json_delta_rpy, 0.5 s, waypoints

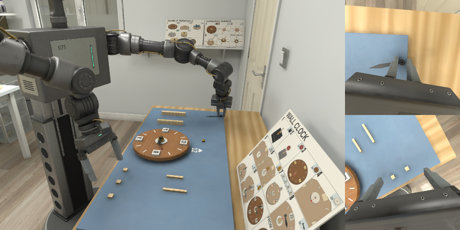R 506 -229 120, 33 2 -94, 7 -100 0, 110. L 592 564 29, -7 33 -94, 98 20 0, 22. Camera 1002 -639 566, -48 78 -40, 85 53 0

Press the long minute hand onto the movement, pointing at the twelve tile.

{"right": {"position": {"x": 0.0, "y": 0.0, "z": -0.1}}, "left": {"position": {"x": -0.3, "y": -2.7, "z": 15.2}, "rotation": {"roll": 0.1, "pitch": 0.0, "yaw": -0.5}, "grip": 0.00}}
